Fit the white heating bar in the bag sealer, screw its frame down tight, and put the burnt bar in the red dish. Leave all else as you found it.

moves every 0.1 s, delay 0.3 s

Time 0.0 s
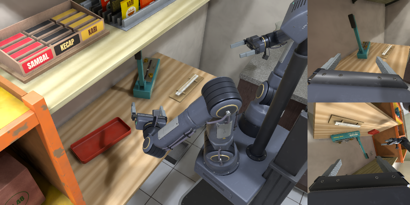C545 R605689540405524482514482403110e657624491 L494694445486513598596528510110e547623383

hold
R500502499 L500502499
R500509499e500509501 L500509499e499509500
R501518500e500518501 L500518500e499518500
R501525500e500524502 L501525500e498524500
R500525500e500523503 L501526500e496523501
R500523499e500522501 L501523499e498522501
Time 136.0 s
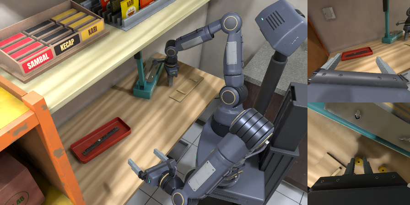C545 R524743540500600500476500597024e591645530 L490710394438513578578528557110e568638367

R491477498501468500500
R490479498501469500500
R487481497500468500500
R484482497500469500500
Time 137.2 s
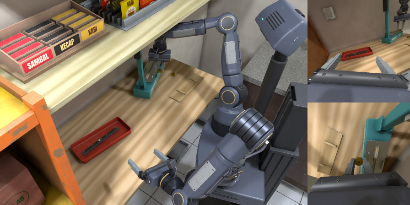C545 R508720537500600500400500507024e585648534 L490710394438513578578527557110e568638367

R491502498500485500500
R495502498500490500500
R498501500
hold
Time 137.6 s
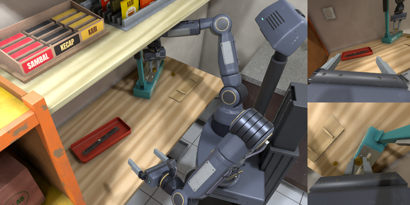C545 R501718536500600500405500470024e579651537 L490710394438513578578528557110e568638367

R501500500500500501500
hold
hold
R501499500
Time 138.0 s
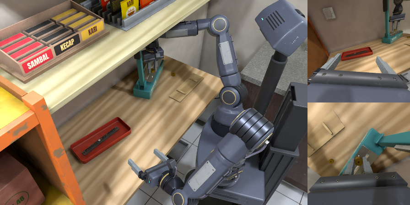C545 R499719536500600500408500461024e577653537 L490710394438513578578528557110e568638367

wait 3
R501500500
R501503501
R501505501
R500505502500500499500
R500505501
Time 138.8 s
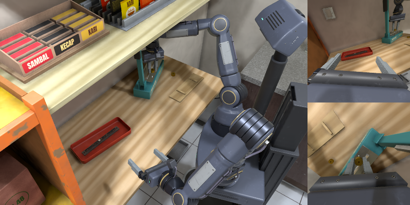C545 R499719536499600500408499461024e577652537 L490710394438513578578528557110e568638367

R501505500
R501505500
R501505500
R501505500
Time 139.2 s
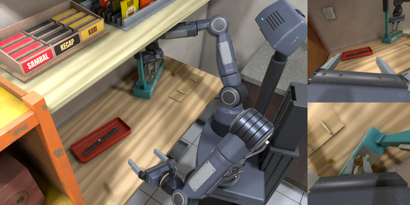C545 R499722536501600500408501461024e576653538 L490710394438513578578527557110e568638367

R501505499e500503504
R501505499
R501505500
R501505500
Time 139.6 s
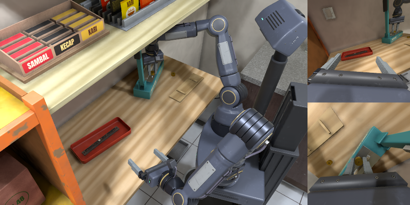C545 R499724536500600500408500461024e576654538 L490710394438513578578528557110e568638367

R501505500
R501505500
R501504499
R501504500
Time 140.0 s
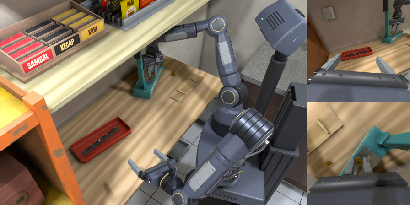C545 R499726536500600500408500461024e576654539 L490710394438513578578528557110e568638367

hold
R501499500
hold
hold
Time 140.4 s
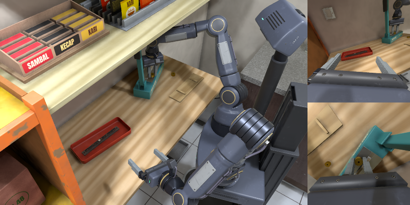C545 R499727536500600500408500461024e576655540 L490710394438513578578527557110e568638367

hold
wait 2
R501500499500505500500
R501500499500511500500
R501500499500519500500
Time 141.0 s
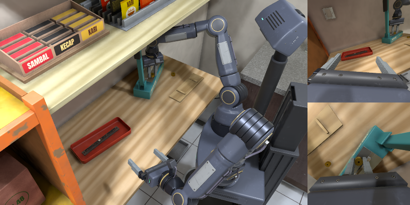C545 R499727536500600500408500461024e576655540 L490709394438513578578528557110e568638367

R501500499500528500500
R501501499500541500500
R501501499500551500500
R501501499500556500500
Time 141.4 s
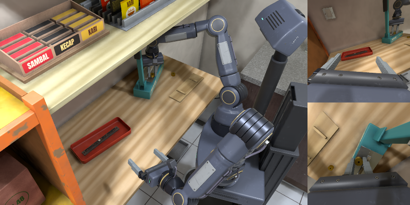C545 R499727536500600500402500481024e576654539 L490709394438513578578528557110e568638367

R501501500500557500500
R501501500500558500500
R501501500500557500500
R501501500500558500500
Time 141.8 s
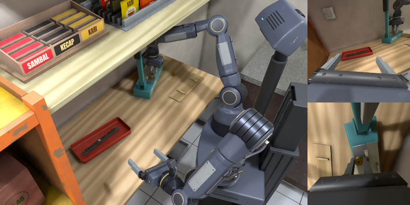C545 R499727536500600500414500551024e575652536 L490710394438513578578528557110e568638367

R501501500500558500500
R501501500500557500500e499497495
R501501499500556500500
R501501499500558500500
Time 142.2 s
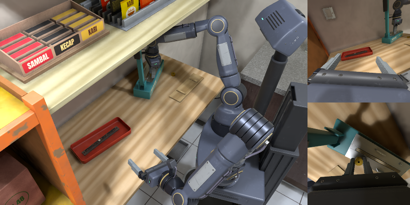C545 R499727536500600500479500598024e575650532 L490710394438513578578527557110e568638367

R501501499500558500500
R501501499500558500500
R501501499500556500512
R501501499500558500500
